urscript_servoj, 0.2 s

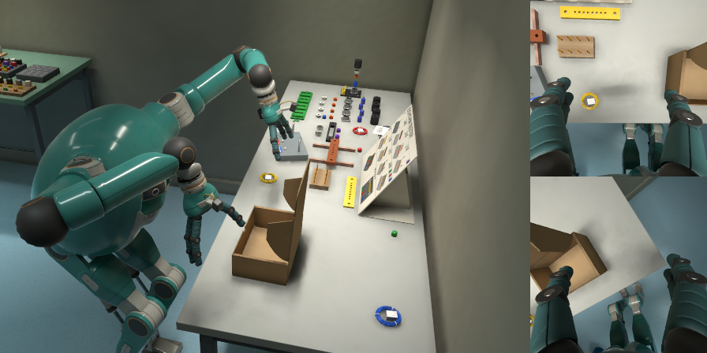R joints 136 95 -79 127 -79 86 -2, 463 -246 200, 35 4 -93, -38 -91 -18, 126, tips 0 -75 145, 12 74 147, -12 74 146. L joints 137 94 -78 127 -80 90 -21, 460 257 201, 34 3 -94, 10 -100 0, 126, tips 0 75 145, 12 -74 147, -12 -74 147. Torso joints 351. Base. Camera 843 -1061 943, -27 80 -53, 94 33 3
servoj([2.3787, 1.6614, -1.3704, 2.2213, -1.3749, 1.4931, -0.0367]) # right
rq_move(0) # right
set_thumb([0.000, -0.075, 0.145]) # right
set_index([0.012, 0.074, 0.147]) # right
set_middle([-0.012, 0.074, 0.146]) # right
servoj([2.3834, 1.6434, -1.3647, 2.2189, -1.3920, 1.5676, -0.3651]) # left
rq_move(0) # left
set_thumb([0.000, 0.075, 0.145]) # left
set_index([0.012, -0.074, 0.147]) # left
set_middle([-0.012, -0.074, 0.147]) # left
set_torso([0.351])
set_base([0.000, 0.000, 0.0000])

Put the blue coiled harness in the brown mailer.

servoj([2.3746, 1.6644, -1.3726, 2.2169, -1.3762, 1.4891, -0.0444]) # right
set_middle([-0.012, 0.073, 0.146]) # right
servoj([2.3829, 1.6352, -1.3659, 2.2137, -1.3939, 1.5688, -0.3629]) # left
rq_move(1) # left
set_index([0.012, -0.073, 0.147]) # left
set_middle([-0.012, -0.073, 0.147]) # left
set_base([0.006, -0.010, 0.0190])
